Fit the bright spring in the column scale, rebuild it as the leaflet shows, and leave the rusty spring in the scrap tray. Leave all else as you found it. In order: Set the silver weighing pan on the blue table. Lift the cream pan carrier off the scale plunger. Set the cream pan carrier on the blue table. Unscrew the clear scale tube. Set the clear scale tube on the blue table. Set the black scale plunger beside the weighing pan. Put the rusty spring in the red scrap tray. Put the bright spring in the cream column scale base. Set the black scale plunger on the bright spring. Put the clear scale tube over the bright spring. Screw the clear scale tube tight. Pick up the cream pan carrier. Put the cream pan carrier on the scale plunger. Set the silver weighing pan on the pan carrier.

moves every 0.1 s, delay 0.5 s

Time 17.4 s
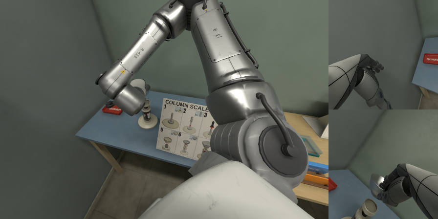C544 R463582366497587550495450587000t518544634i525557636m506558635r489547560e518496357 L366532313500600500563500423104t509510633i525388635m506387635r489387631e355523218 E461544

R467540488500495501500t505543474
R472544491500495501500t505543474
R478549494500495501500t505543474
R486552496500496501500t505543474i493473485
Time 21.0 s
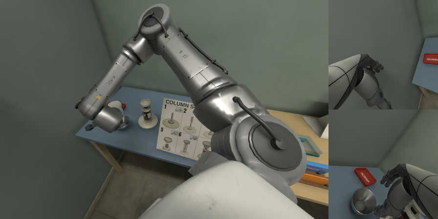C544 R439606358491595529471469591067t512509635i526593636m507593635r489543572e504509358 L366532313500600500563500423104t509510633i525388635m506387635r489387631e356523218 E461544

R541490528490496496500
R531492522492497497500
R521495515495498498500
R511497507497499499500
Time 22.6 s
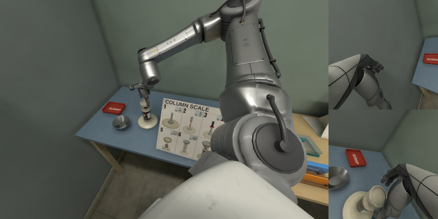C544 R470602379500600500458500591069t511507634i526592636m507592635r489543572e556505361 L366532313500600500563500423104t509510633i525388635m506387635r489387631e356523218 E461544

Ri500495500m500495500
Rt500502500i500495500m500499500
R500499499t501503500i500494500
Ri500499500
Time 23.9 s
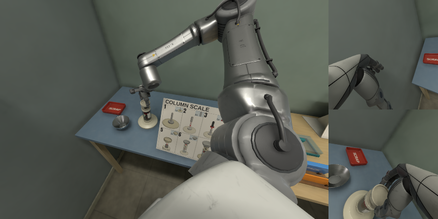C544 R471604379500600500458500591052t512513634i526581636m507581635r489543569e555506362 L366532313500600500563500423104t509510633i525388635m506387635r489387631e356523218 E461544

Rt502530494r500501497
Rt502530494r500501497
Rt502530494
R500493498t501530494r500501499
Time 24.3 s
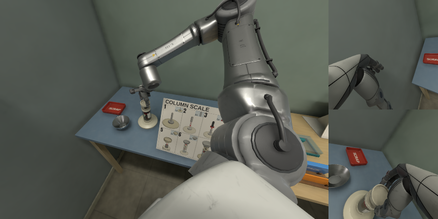C544 R470604379500600500458500591051t512513634i526581636m506580635r489544565e555506362 L366532313500600500563500423104t509510633i525388635m506387635r489387631e356522218 E461544

R500483498t501530494r500502499
R501476498t501530494
R501476499t501530494
R501479500t501530494
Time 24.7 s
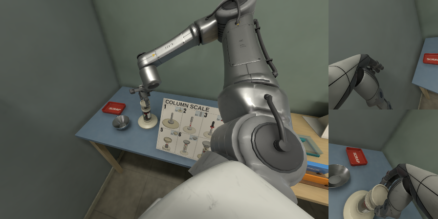C544 R470604379500600500458500591051t512513634i526581636m506580635r489545561e555505362 L366532313500600500563500423104t509510633i525388635m506387635r489387631e356522218 E461544

R500483499t501530494
R500485499t501530494
R500483498t501530494
R501487498t501530494
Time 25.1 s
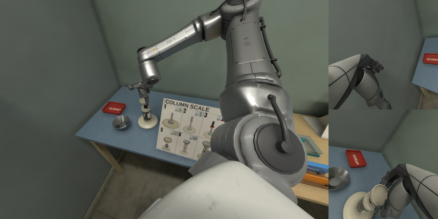C544 R470595379500600500458500591051t512513634i526580636m506580635r489547560e558503360 L366532313500600500563500423104t509510633i525388635m506387635r489387631e356523218 E461544

R501493498t501530494
Rt501530494
Rt501530494
Rt501530494
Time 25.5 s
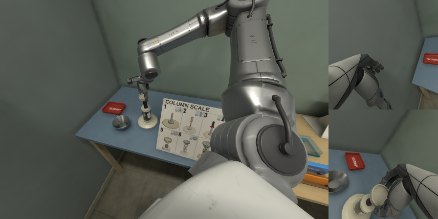C544 R470590379500600500458500591051t512513634i526580636m506580635r489547560e560501358 L366532313500600500563500423104t509510633i525388635m506387635r489387631e356522218 E461544

Rt501530494
R502500499t500530494
R506504506501504500500t500530494
R512510514501508500500t500530494e497503502
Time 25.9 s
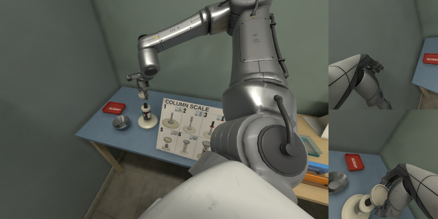C544 R470589379500600500458500591051t512513634i526580636m506580635r489547560e560500358 L366532313500600500563500423104t509510633i525388635m506387635r489387631e356523218 E461544

R519517522500513500500t500530494e498507504
R523521528500516500500t500530494e499510505
R526523532500518500500t500530494e499512506
R527524533501519500500t500530494e498513507
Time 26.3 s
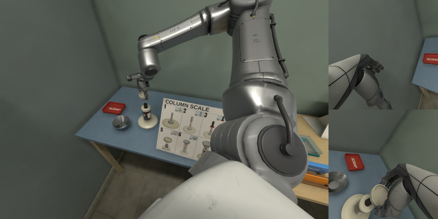C544 R471589380500600500460500592051t512513634i526580636m506580635r489547560e561501358 L366532313500600500563500423104t509510633i525388635m506387635r489387631e356523218 E461544

R528524532501519500500t500530494e496513507
R527525531501519500500t500530494
R525528530501519500500t500530494
R522532527501518500500t500530494
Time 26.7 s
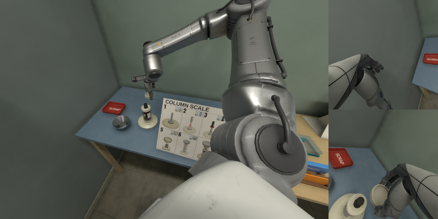C544 R480598391500600500480500598051t512513634i526580636m506580635r489547560e561504360 L366532313500600500563500423104t509510633i525388635m506387635r489387631e356523218 E461544

R518538521501518500500t500530494
R513542515501519500500t500530494m500485495
R507545507501519500500t500530494
R502545502501517500500t500530494e465528512
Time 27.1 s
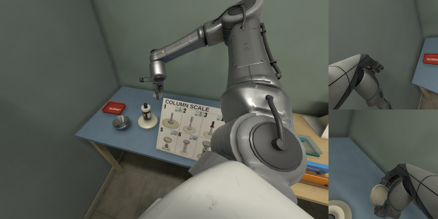C544 R491609405500600500508500600051t512513634i526580635m506580635r489547560e560510362 L366532313500600500563500423104t509510633i525388635m506387635r489387631e356523218 E461544

R500539499501513500500t500531494
R500531498500509500500t499531494
R501521498500505500500t499531494
R501513499t499523497i499487498m500489497
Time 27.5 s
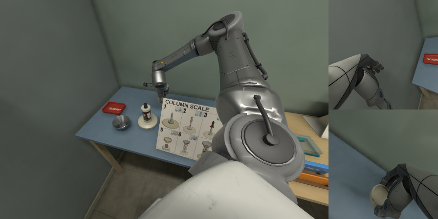C544 R496626412500600500534500594051t512513634i526580635m507580635r489547560e552520367 L366532313500600500563500423104t509510633i525388635m506387635r489387631e356522218 E461544

R500505499501501500500t500508499i500496499m500496499
R500502498t500499500i500501500m500501500
hold
Ri499501500m500501500
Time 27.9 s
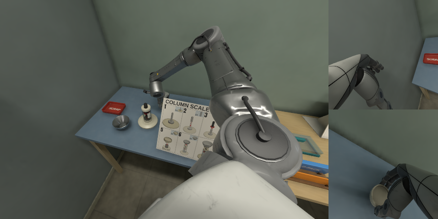C544 R497640412500600500547500588051t512513634i526580635m507580635r489547560e544528370 L366532313500600500563500423104t509510633i525388635m506387635r489387631e356522218 E461544

Rt500501500m500501500
Rt500498500i500503500m500503500
Rt499495500i500509500m500509500r500498503
Rt499493500i500512500m500511500r500497507
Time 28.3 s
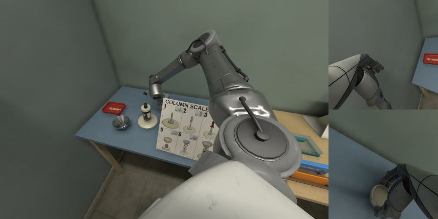C544 R497642412500600501548499588055t512510634i526581636m507581635r489547560e543530370 L366531313500600500563500423104t509510633i525388635m506387635r489387631e356522218 E461544

Ri500511500m500510500r500497507
Rt500498500i500505500m500506500r500499506
R501496499500501500500t500502500i500501500m500501500r500500504
R501486499500505500500t501504500i500499500r500500503
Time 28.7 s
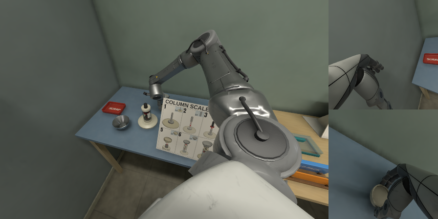C544 R497642412500600501548500588062t512508634i526586636m507586635r489546561e543530370 L366531313500600500563500423104t509510633i525388635m506387635r489387631e356522218 E461544

R500477499500509500500
R499472498500514500500
R499472498500517500500
R500472499500519500500
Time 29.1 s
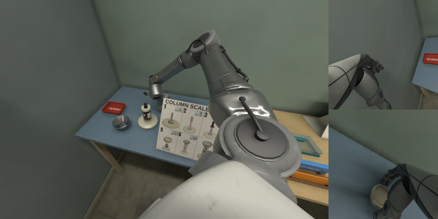C544 R497642412500600501548500588075t511504634i526596636m507595635r489544569e543530370 L366531313500600500563500423104t509510633i525388635m506387635r489387631e356522218 E461544

R500472499499519500500
R499472498499519500500
R498472496500520500500
R495473493500520499500
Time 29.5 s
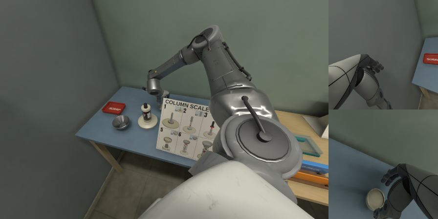C544 R497632412500600501563500577072t511507634i526595636m507595635r489544571e543525370 L366531313500600500563500423104t509510633i525388635m506387635r489387631e356522218 E461544

R493475490500519499500
R490477487500519500500e482494499
R488480484500519500500
R486484481499519500500
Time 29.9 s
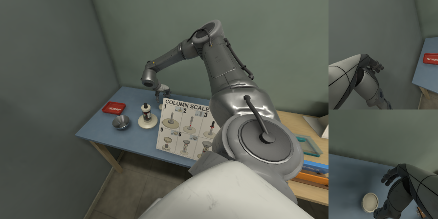C544 R496621411499600501582500557071t511507634i526595636m507595635r489544571e542522369 L366531313500600500563500423104t509510633i525388635m506387635r489387631e356522218 E461544

R485488480499519500500
R485490479500520500500
R484492478500520500500
R484492478500519500500
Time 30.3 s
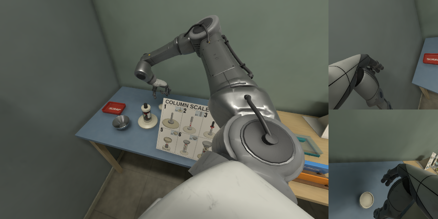C544 R492612407500600501595500532071t511507634i526595636m507595635r489544571e537519368 L366532313500600500563500423104t509510633i525388635m506387635r489387631e356523218 E461544

R484492479499519500500
R485492479499519500500
R485492478499519500500
R485492478500519500500
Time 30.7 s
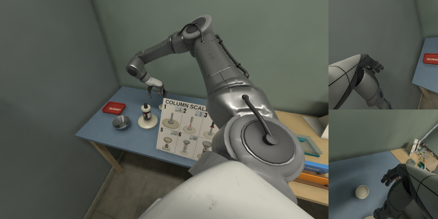C544 R486608399500600501600500505071t511507634i526595636m507595635r489544571e531519368 L366532313500600500563500423104t509510633i525388635m506387635r489387631e356523218 E461544

R484492478500519500500
R485493479500519501500
R487493481499517501500
R490494485499513501500
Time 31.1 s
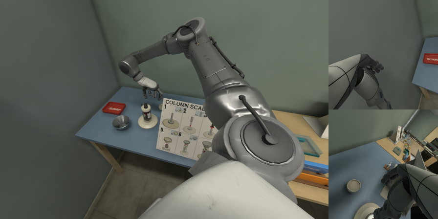C544 R479604390500600501597500477071t511507634i526595636m507595635r489544571e526521368 L366532313500600500563500423104t509510633i525388635m506387635r489387631e356523218 E461544

R493496489499509500500
R497498494500505500500
hold
hold
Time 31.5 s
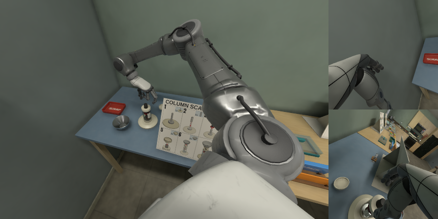C544 R473601382500600501588500452071t511507634i526595636m507595635r489544571e524522368 L366532313500600500563500423104t509510633i525388635m506387635r489387631e356523218 E461544

hold
hold
hold
R501500499
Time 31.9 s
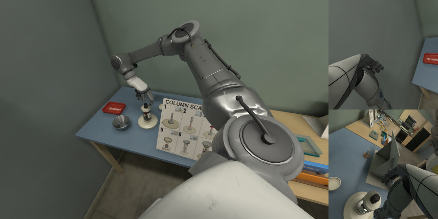C544 R471601379500600501584500445071t511507634i526595636m507595635r489544571e523523368 L366532313500600500563500423104t509510633i525388635m506387635r489387631e356523218 E461544

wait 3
R500508498
R500518497499500501500e492510501
R501525498
R501526499t500502500i500499500m500498500
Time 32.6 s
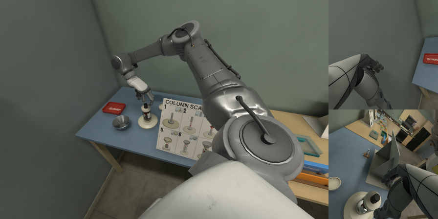C544 R471601379500600501584500445071t511507634i526595636m507595635r489544571e523523368 L366532313500600500563500423104t509510633i525388635m506387635r489387631e356523218 E461544

R501524499t501505500i500496500m500495500
R501519499t501505500m500495500
R501511499t501505500i500496500m500495500
Rt501505501i500496500m500495500
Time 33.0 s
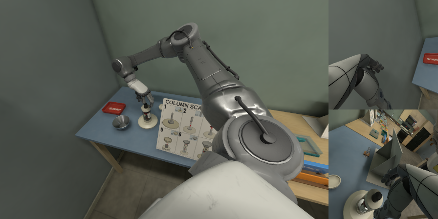C544 R471607379500600500584500445071t511507634i526595636m507595635r489544571e522525368 L366532313500600500563500423104t509510633i525388635m506387635r489387631e356522218 E461544

Ri500496500m500495500
Rt501504500i500495500m500495500
Rt500499500i500495500m500495500
Ri500495500m500499500
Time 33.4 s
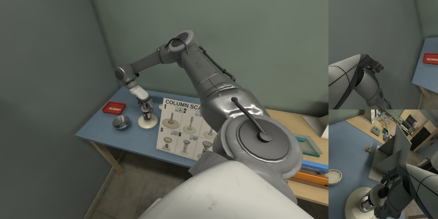C544 R471615379500600500584500445061t512512634i526591636m507589636r489544571e520530369 L366532313500600500563500423104t509510633i525388635m506387635r489387631e356522218 E461544

Ri500499500
Rt501519497i499492498m500491497r500500499
Rt503537490i498483496m499482494r500500497
Rt505549483i498475494m499476491
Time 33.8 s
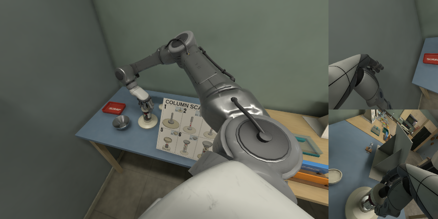C544 R471615379499600500584500445054t513514634i526585636m507584636r489544571e521530369 L366532313500600500563500423104t509510633i525388635m506387635r489387631e356522218 E461544

Rt505547483r500500497
Rt505548482i497473493m499474491r500500497
R501498499500496500500t505548482r500500497
R501498499500477500500t505548482r500501497
R501498499500456500500t505548482r500501497
R501498499501444500500t505548482r500501497e489481494
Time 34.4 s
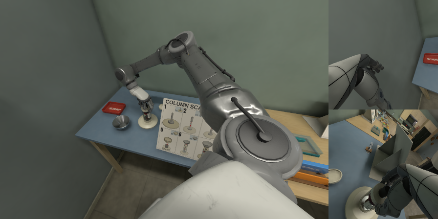C544 R471615379499600500584500445049t513518634i526583635m506582635r489544568e521530369 L366532313500600500563500423104t509510633i525388635m506387635r489387631e356522218 E461544

R501498499501441500500t505548482m501475491r500501497
R501498499501441500500t504548482
R500498499501441500500t504548482r500501499e508478496
R500498499501441500500t504548482r500501499
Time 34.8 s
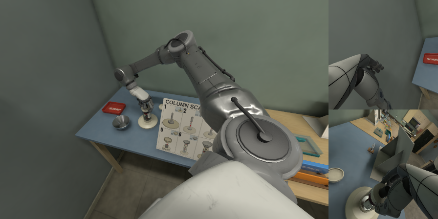C544 R471615379499600499593501463049t513518634i525583635m505581635r489544564e519528368 L366532313500600500563500423104t509510633i525388635m506387635r489387631e356522218 E461544

R500498499500442500500t504548482
R500498499500442500500t504548482
R500498499500442500500t504548482e538486498
R500498498500442501500t504548482
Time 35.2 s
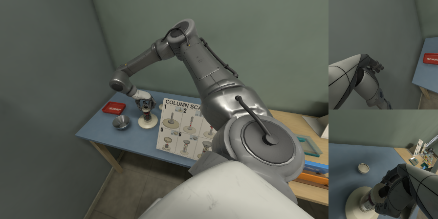C544 R471615379499600500590501544048t513518634i525583635m506582635r489545561e521518366 L366532313500600500563500423104t509510633i525388635m506387635r489387631e356522218 E461544

R500498498500442501500t503548482
R500498498500442501500t503548482e549495495
R500498497500445501500t502537489i498480496m500480494
R500498497500460501500t500513498i500493499m500493498
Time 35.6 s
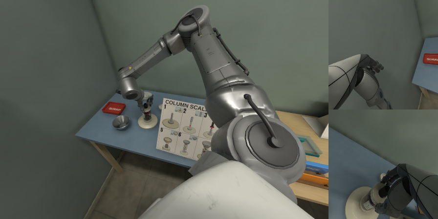C544 R471615379500600499527500596048t513518634i525583635m506582635r489546560e533511366 L366532313500600500563500423104t509510633i525388635m506387635r489387631e356523218 E461544

R500498497499477502500t500499500i500501500m500499500
R500499497499486501500m500500499
R500499497499487501500m500500499e496493498
R501499498499487500500t500500499i500501500
